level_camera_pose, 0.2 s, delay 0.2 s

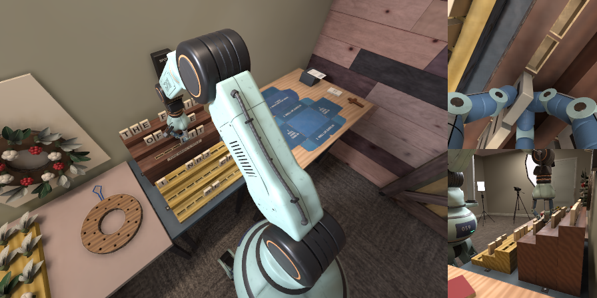R -189 615 524, 0 100 1, -64 -1 77, 5, tips 0 -14 145, 5 7 142, -6 7 142. Base. Camera 790, 0 80 59, 100 0 0
R453654381500600501436499577005t500500500i500500500m500500500 B500500500

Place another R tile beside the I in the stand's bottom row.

Rt500498500i502501500m498501500
